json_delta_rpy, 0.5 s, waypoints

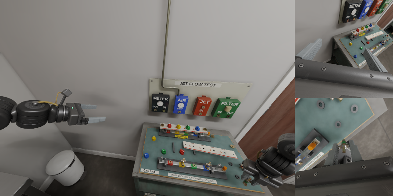R 254 -542 95, 0 -1 -100, -69 -72 0, 29. L 535 181 387, 48 -73 -49, -83 -56 1, 110. Base. Camera 138 -12 714, 83 -11 -55, -14 -99 0

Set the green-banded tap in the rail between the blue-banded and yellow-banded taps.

{"right": {"position": {"x": 43.6, "y": 122.5, "z": 39.3}, "rotation": {"roll": 0.3, "pitch": 0.1, "yaw": -27.5}, "grip": 0.17}, "left": {"position": {"x": 0.4, "y": -0.1, "z": -0.1}}}
